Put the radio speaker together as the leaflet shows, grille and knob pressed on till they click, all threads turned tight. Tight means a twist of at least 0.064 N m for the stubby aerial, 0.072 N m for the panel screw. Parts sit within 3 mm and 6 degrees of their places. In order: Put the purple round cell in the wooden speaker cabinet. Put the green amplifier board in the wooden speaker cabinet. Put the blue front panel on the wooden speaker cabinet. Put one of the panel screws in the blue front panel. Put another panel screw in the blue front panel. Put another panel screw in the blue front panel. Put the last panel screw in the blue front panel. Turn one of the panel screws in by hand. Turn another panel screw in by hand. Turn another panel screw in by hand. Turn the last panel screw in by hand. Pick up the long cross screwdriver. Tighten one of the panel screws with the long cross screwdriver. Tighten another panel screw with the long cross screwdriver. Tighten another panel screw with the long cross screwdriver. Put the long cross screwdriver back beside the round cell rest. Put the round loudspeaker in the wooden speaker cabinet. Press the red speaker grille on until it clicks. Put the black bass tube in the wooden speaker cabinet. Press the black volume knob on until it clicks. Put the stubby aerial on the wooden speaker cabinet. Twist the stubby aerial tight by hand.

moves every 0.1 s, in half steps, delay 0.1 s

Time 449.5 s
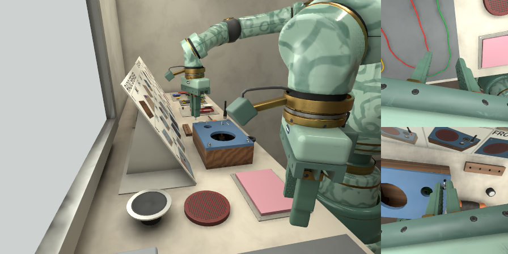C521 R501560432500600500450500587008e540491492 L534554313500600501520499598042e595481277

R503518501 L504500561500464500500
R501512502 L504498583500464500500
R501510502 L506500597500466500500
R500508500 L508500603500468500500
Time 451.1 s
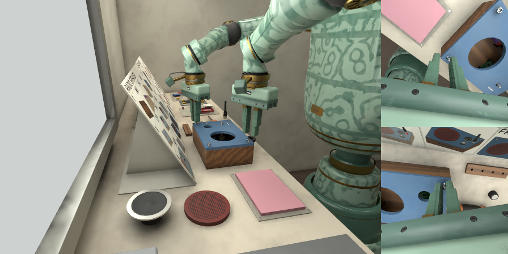C521 R501564433500600500450500587008e540493492 L540561392500600499434500575018e546479323

L502518510502484499500
L499506503
L500500500
hold
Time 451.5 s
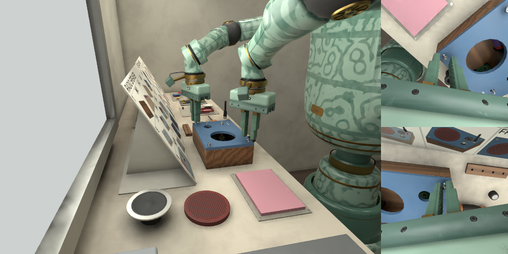C521 R501564432500600500450500587008e540493492 L540564394500600500427500568018e545482327

R503500501
R503504501
R500508500
R500508500
R500504500500508500500
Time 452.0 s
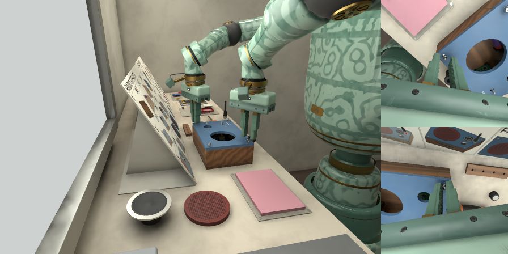C521 R501565433500600500450500587008e540494492 L540564394500600500427500568018e545482327

R500502500500546500500
R500500500500588500500
R500500500500606500500
R500500500502608499500
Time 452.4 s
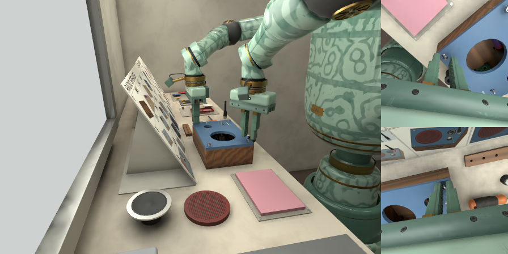C521 R501566433500600500492500600008e540493491 L540564394500600500427500568018e545482327

R500500500502610499500
R502500499500604500500
R502500499500564500500
R500500500500522500500
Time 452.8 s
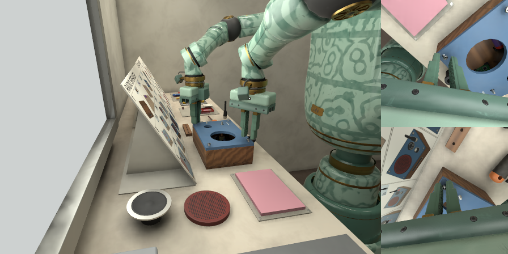C521 R501566433500600500563500577008e539489491 L540564394500600500427500568018e545482327

hold
hold
R500500500500500500510 L500500500500500500506
hold
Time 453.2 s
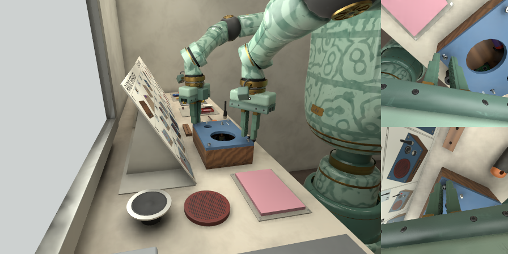C521 R501566433500600500566500575010e539489491 L540564394500600500427500568020e545482327

R502500499
hold
R502500499500476500500 L502502499
R500500500498432501500 L504508498
R500498500498404501500 L504514498
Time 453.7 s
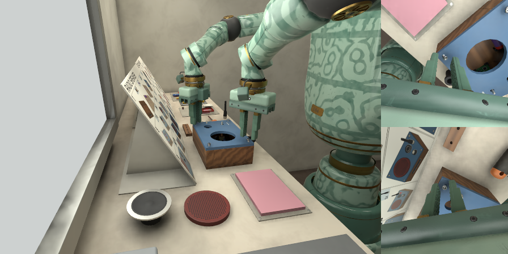C521 R501566433500600500561500579018e539489490 L540564394500600500427500568024e545482327

R501498502500394500500e503510503 L502512499
R502500499500392500500 L502508499
R500498500498392501500
R500500500498394501500
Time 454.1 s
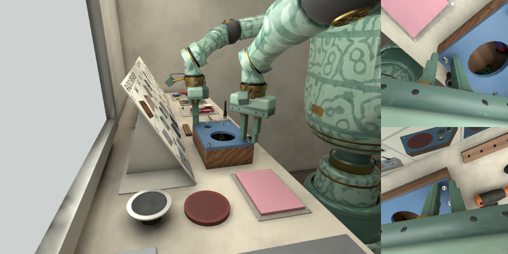C521 R501566433500600500489500599018e540492491 L540567394501600500427500568024e545483327

R500500500500394500500
R502500499500392500500
R502498499498392501500
R501500502498394501500
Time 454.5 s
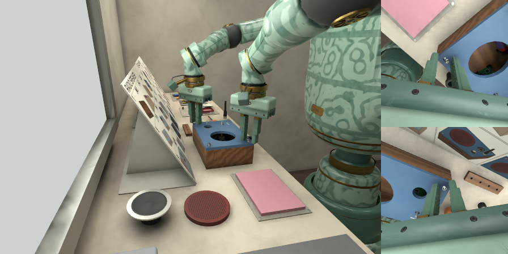C521 R501566433501600500415500552018e541497492 L540567394501600500427500568024e545484327

R500500500499394503500
R500500500501392502500
R502498499500392500500
R502498499500392500500
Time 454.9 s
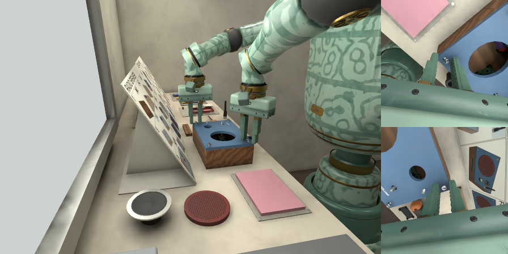C521 R501566433500600500401500485018e541500492 L540567394501600500427500568024e545484327

R500500500498394501500
R500500500498394501500
R501500502500392500500
R500498500500392500500
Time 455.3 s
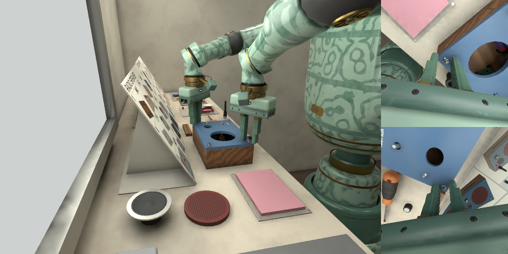C521 R501566433500600500451500413018e543504492 L540567394501600500427500568024e545484327

R502500499498394501500e503508501
R502500499498394501500
R500498500499392503500
R500498500499392503500
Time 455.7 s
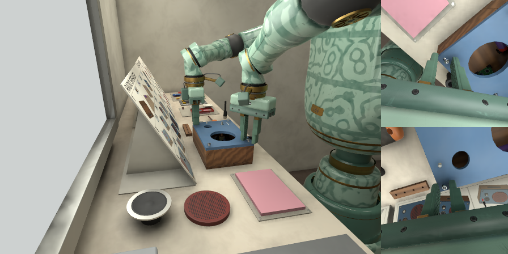C521 R501566433500600500520500402018e543506492 L540567394501600500427500568024e545484327

R502500499500394500500
R500500500500418500500
R500500500500460500500
hold
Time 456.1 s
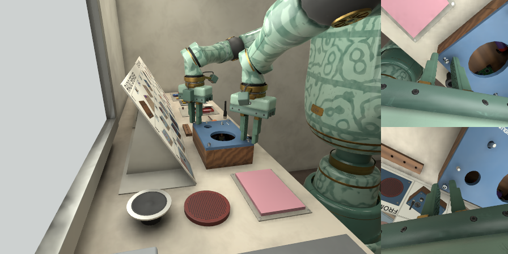C521 R501566433500600500582500443018e544509491 L540567394501600500427500568024e545484327

hold
R502498499500500500500 L502500499501500502476
hold
hold
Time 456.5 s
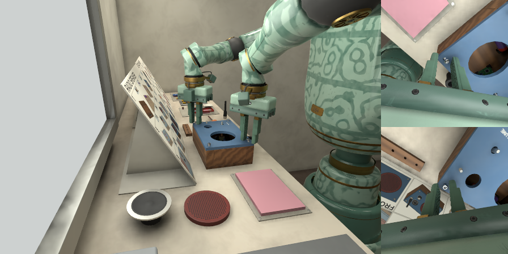C521 R501566433500600500583500445018e544509491 L540567394500600500427500568022e545484327

L500498500
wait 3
R501500502500500500482
hold
hold
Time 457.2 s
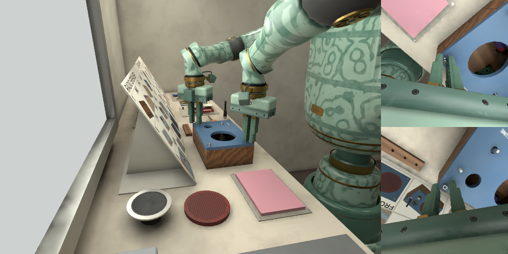C521 R502566432500600500583500445008e544509491 L540567393500600501427499568008e545484326

hold
R501500502500526500500 L500500500500524500500
R501500502500570500500 L500500500498568501500
R499500503500600500500 L502502499498598501500
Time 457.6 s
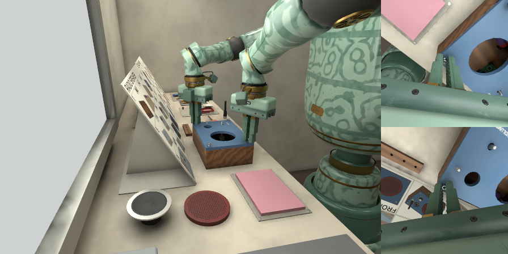C521 R502566432500600500574500433008e544508491 L540567393500600500437499578008e545484326

R501500502502610499500 L503502501499608498500
R501500502502610499500 L502500499497610499500
R501500502502610499500 L502500499498610501500e505522491
R501500502502612499500 L502500499500610500500
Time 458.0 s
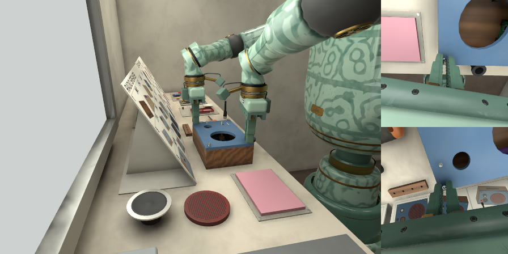C521 R501566433500600499503499400008e543506492 L540567394500600500513500599008e545487326

R501500502502612499500 L504500498500608500500
R501500502502610499500 L503500497498608501500
R501500502502610499500 L503500497497610499500
R500500500502610499500 L503500497497610499500
